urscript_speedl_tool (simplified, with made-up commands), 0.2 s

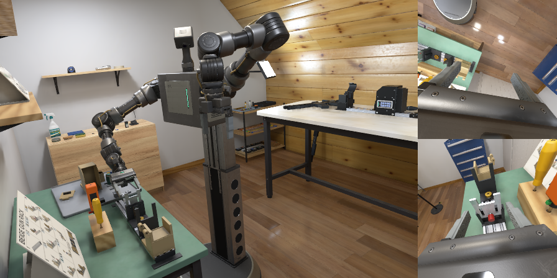R -403 539 1180, 48 42 -77, -85 1 -53, 78. L 5 246 951, 0 100 0, 67 0 -75, 110. Base. Camera 1527, -2 27 96, 100 9 0

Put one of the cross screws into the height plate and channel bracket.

right: speedl(in_tool([-0.079, -0.010, -0.192, -0.06, -0.30, 0.13]), a=5)
right: rq_move(74)
left: speedl(in_tool([0.000, 0.000, 0.000, 0.00, 0.00, 0.00]), a=5)
left: rq_move(0)
set_base([0.000, 0.000, 0.00])
